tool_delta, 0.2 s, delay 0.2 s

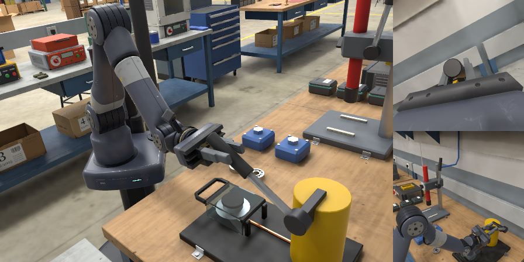R 38 334 541, 63 -19 -76, -74 17 -65, 27. Camera 631, -4 46 89, 100 9 0

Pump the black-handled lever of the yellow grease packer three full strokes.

R527491538495466496474
